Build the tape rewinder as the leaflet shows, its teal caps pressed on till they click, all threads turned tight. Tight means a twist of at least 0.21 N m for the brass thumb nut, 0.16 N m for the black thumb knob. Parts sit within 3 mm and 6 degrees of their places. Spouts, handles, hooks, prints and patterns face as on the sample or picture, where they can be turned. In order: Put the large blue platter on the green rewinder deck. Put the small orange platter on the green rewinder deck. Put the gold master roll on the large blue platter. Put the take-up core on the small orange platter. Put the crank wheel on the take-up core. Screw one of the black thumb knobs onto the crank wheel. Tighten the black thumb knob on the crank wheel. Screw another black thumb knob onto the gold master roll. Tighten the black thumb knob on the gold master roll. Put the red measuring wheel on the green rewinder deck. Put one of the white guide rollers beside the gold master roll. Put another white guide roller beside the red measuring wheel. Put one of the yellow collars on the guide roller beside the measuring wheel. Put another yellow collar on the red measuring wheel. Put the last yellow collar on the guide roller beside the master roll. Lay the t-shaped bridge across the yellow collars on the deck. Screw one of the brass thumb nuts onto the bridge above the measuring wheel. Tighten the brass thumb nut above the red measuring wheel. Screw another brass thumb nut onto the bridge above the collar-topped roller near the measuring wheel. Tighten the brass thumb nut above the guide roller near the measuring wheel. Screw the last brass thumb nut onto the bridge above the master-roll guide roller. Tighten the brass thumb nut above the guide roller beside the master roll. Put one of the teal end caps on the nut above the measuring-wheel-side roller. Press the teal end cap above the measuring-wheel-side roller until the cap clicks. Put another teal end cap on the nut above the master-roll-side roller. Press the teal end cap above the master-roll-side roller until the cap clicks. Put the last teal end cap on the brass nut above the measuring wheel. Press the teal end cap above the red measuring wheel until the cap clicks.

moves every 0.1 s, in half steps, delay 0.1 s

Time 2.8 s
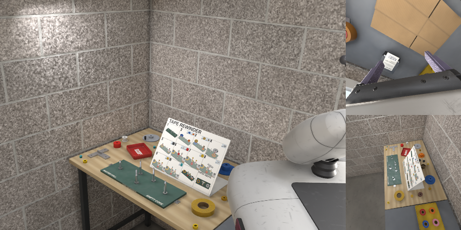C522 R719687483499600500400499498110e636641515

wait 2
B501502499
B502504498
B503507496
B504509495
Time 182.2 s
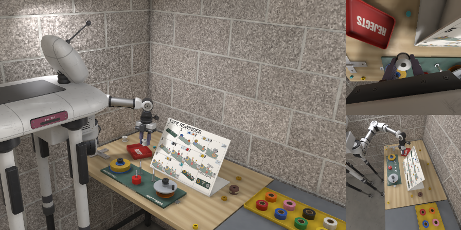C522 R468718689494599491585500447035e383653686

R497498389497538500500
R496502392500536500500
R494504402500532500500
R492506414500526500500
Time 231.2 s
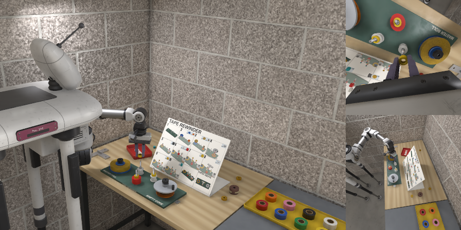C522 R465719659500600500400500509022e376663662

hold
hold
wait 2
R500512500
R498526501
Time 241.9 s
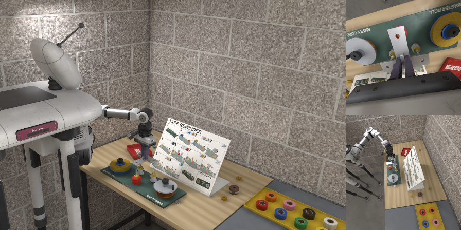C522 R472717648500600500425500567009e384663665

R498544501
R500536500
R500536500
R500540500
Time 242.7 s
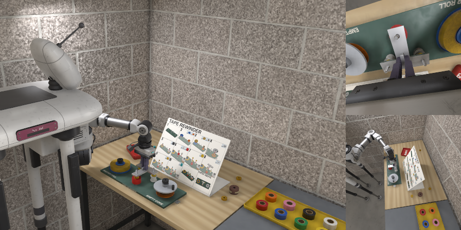C522 R472732648500600500426500567009e384669666

hold
R500502500500500500514
hold
hold
hold
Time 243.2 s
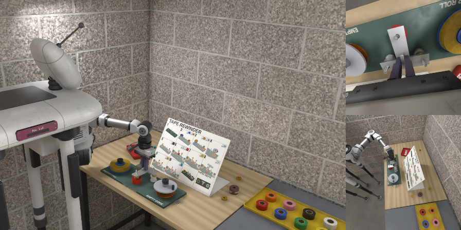C522 R472732648500600500426500567018e384669666

hold
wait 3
R500484500
R500464500
R500432500
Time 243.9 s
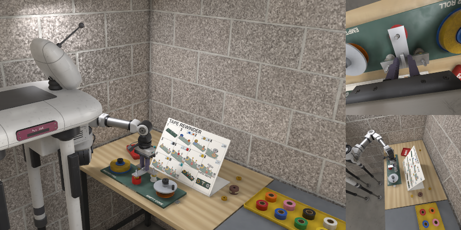C522 R472730648500600500426500567023e384669666

R500412497500500500528
R505412496500498500500
R515426490500494500500
R538442470500484500500
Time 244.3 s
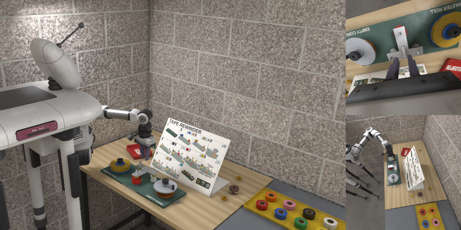C522 R473714648500600500425500566024e384661665

R560454447500474500500
R576470429500468500500
R583484422500464500500
R585496421499462498500
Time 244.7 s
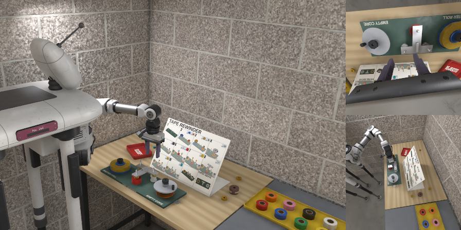C522 R487706635500600501413500549051e403652666

R586502422499460498500
R589508425499456498500
R590514427500456500500
R591520431500454500500
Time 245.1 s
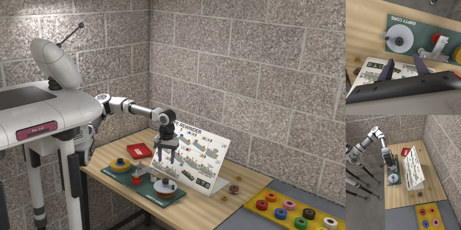C522 R504707620500600500402500521051e425648663

R591522434499454498500
R593528440499454498500
R596532446499454498500
R598538451499452498500
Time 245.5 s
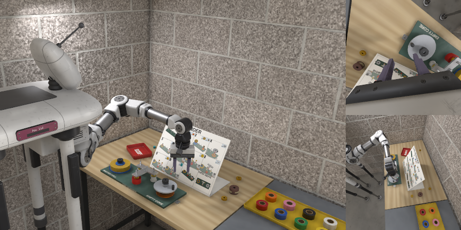C522 R521712609499600500400500494051e442647657

R599542459499452498500
R600548469500454500500
R601552479502456499500
R600558493500458497500
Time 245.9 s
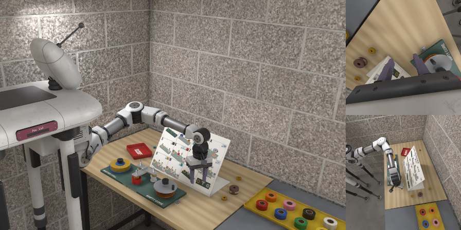C522 R543722601499600500409499458051e465653644

R597562505500458497500
R594566519499460498500
R589566529502462499500
R577562536502468499500
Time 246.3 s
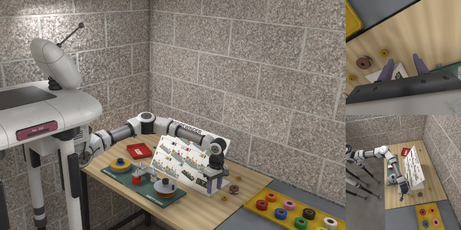C522 R560732602500600500422499437051e475660636

R563554538502474499500
R542538533499482498500
R525524523499490498500
R513512515
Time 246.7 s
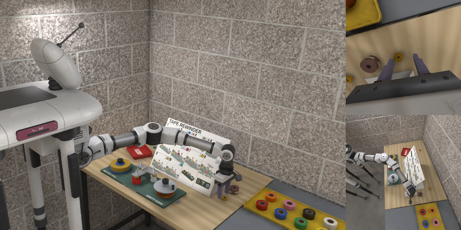C522 R571742608500600500433499425051e484669626

R505506509502498499500
R501502504
hold
hold
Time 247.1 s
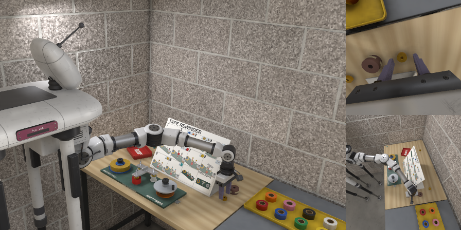C522 R572743610500600500435500424051e484671625

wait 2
R502504506500502500500
R502510509
R501520507500502500500
R500526503
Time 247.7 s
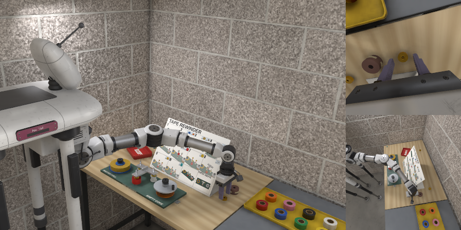C522 R573745611500600500434500425051e484672624

R501522502
R502516499500500500460
R500508500500500500460
R500504500500500500460
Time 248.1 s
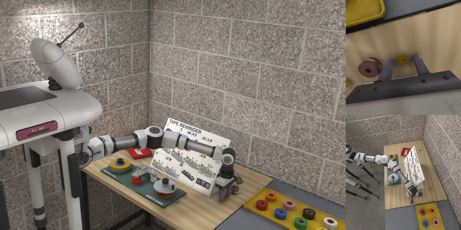C522 R573748611500600500434500425051e485674624

R500502500
R500502500500500500461
hold
R500500500
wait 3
R500484500
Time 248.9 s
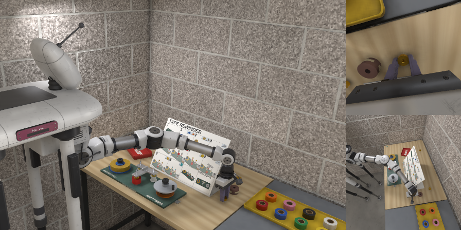C522 R573749611500600500434500425028e485674624

R497466497
R487444485
R472434471
R453422464
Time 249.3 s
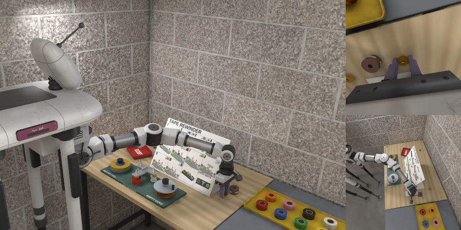C522 R570739608501600500434501425028e483668627

R434418467
R416420480
R407428491498498501500
R399438506498488501500
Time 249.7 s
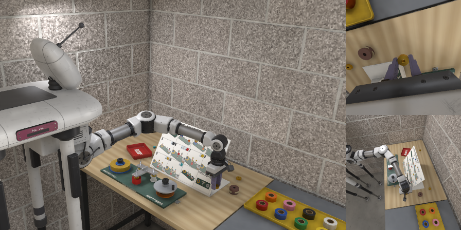C522 R557725604501600501434501425028e475659635

R394446515498470501500
R392456525498440501500
R392464531497414503500
R393472535497398503500e406476550
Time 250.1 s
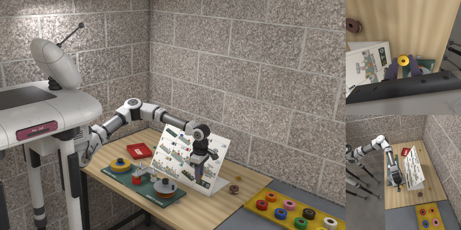C522 R534715608501600500465501406028e454645650

R395478538498392501500e406502553
R402484540498390501500e406508547
R405486540498388501500e405504540
R408490540498388501500e404502533
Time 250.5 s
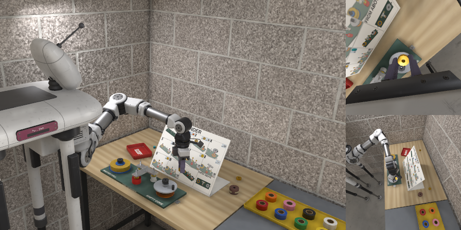C522 R514711615501600500538500407028e435645659

R411494541498390501500e402492524
R411498541498390501500e403508523
R409500542498390501500e398508517
R408504543498390501500e393498508
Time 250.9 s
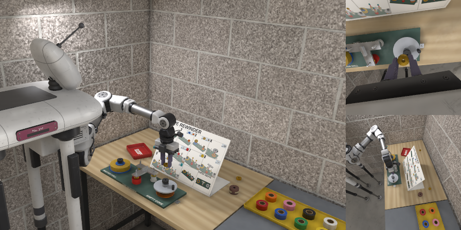C522 R498710622501600500587500450028e420644663

R406508545498390501500e388486497
R403510544500390500500e385508496
R401514544500392500500e382512489
R404520542498404501500e389504480
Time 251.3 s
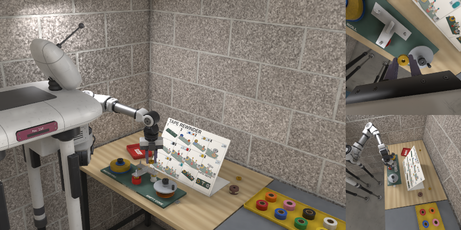C522 R476712632501600500594499533028e392646663

R415522534498420501500e404492472
R439518521500444503500e433494478
R462514512500466500500
R481508506500484500500
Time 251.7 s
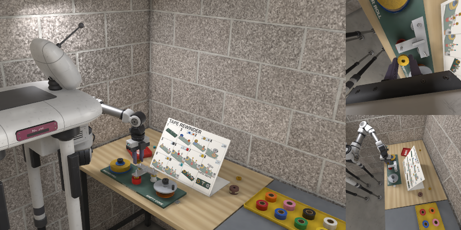C522 R463716637500600500572500569028e376645658

R493504504
hold
hold
hold
hold
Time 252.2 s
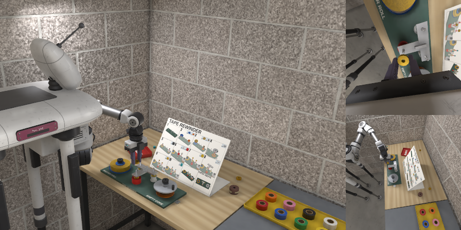C522 R462716637500600500571500571028e375645658

hold
R500514500
R501530502
R501544502
R501544502
R500540500
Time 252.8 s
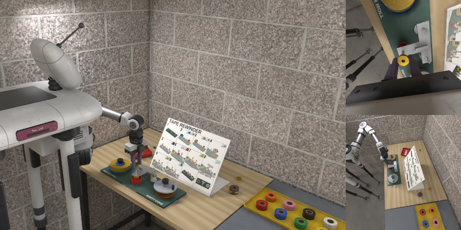C522 R462723637500600500571500571028e376648659

R499534498
R499532498
R500528500
R500516500
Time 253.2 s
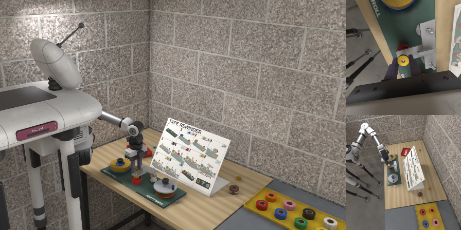C522 R462729637500600500571500571028e377650660

R500506500
hold
hold
R500502500501538502500
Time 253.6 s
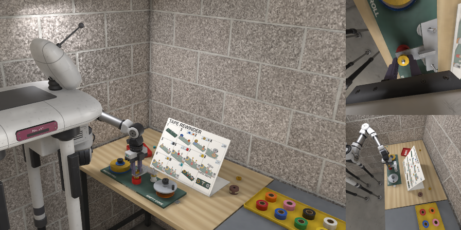C522 R462731637500600500571500571028e378651661

R500502500501578502500
R500502500500608500500
R500502500500616500500
R500502500500620500500
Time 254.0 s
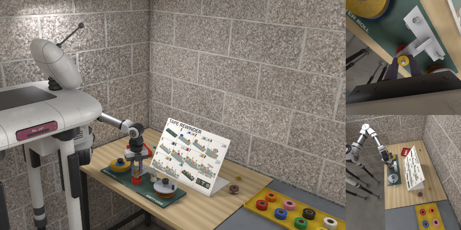C522 R462731637500600500597500525028e378652661

R500502500500622500500e495522504
R500502500500622500500
R500502500502622499500
R501502502502622499500
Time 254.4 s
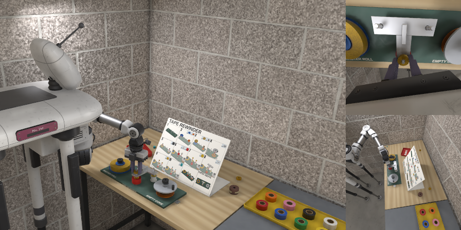C522 R462731637500600500578500437028e377656662

R501502502500622500500
R500502500500622500500
R502504499500622500500
R502504499501624502500
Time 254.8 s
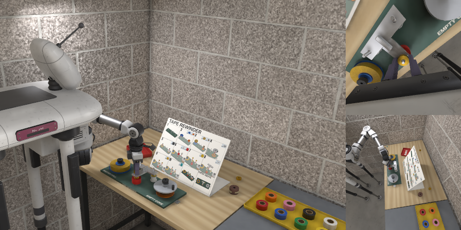C522 R462731637500600500507500400028e377658662

R502504499502624499500e501516502
R502502499502622499500
R502502499500622500500
R502502499500622500500
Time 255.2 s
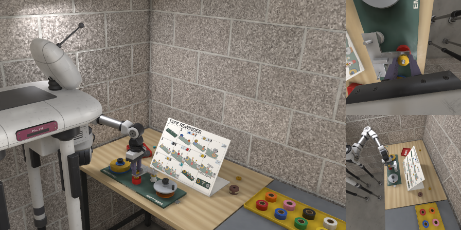C522 R462731637500600500438500421028e377660662

R502502499500622500500
R502502499500622500500
R502504499500622500500e500520503
R502504499502622499500
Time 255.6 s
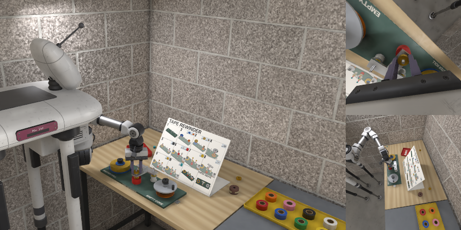C522 R462731637500600500400500503028e377663663

R502504499502624499500
R502504499500624500500
R499504498500622500500
R499504498500622500500
